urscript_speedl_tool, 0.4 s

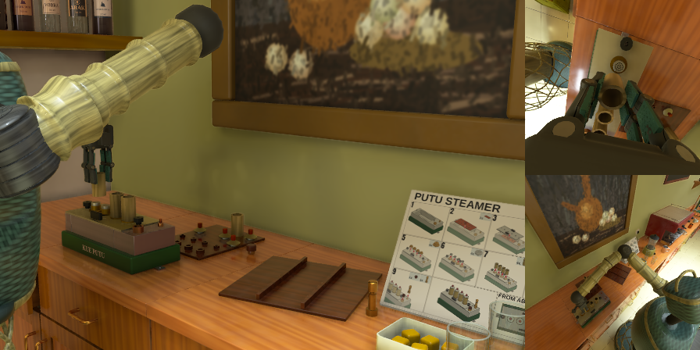R -474 318 1648, -1 100 -1, 68 1 74, 36. Base. Camera 536, 0 19 98, 100 -1 0

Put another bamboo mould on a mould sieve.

speedl(in_tool([-0.017, 0.004, 0.008, 0.00, 0.00, 0.00]), a=5)
rq_move(182)
set_base([0.000, 0.000, 0.000])
